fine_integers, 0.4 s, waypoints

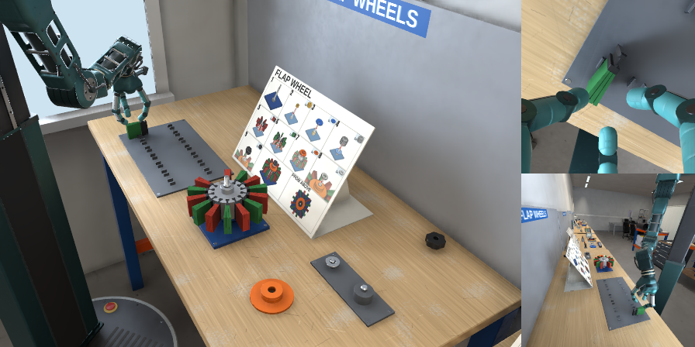R -31 420 81, 0 -1 -100, 81 -58 1, 40, tips 0 -29 152, 25 14 152, -24 14 152. Base. Camera 833 -650 765, -31 77 -56, 93 37 0
-3118,41976,8081,27828,14360,4,3977,0,-2872,15229,2461,1421,15213,-2375,1371,15188,0,0,0

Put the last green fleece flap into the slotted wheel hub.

-3578,42405,6783,27905,14421,12,4055,0,-2864,15230,2607,1528,15208,-2372,1439,15199,-2,-5,0
